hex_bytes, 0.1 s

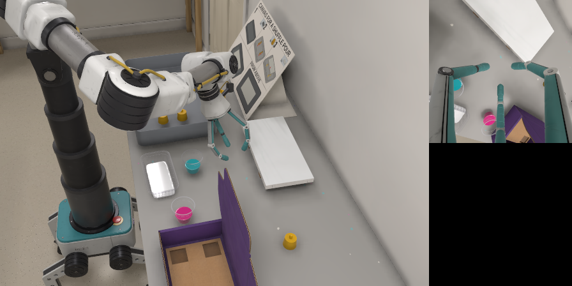R 52 919 979, 32 95 -6, 37 -19 -91, 54, tips 0 -33 199, 29 16 199, -29 17 199. Base. Camera 1044, 0 67 74, 100 0 0

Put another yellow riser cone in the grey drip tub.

82D92185E7DA7F0885B0E800800800800800800800800800800800800
